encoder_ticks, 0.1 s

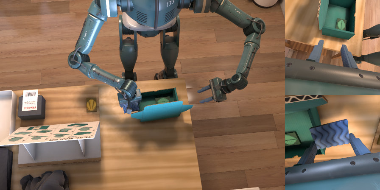R joints 51 32 -58 100 59 -102 47, 450 -147 868, 0 1 -100, 14 -99 -1, 80. L joints 45 60 -53 96 110 -67 -67, 458 215 918, 3 -71 -70, -100 -5 1, 45. Torso joints 412. Base. Camera 965 -155 2323, -36 5 -93, 8 100 2
2625,2415,1385,3184,2720,889,2579,80,2564,2731,1449,3135,3302,1281,1285,45,412,0,0,2048

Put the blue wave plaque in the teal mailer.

2638,2316,1364,3141,2689,877,2649,75,2563,2731,1449,3135,3303,1281,1284,45,412,0,0,2048
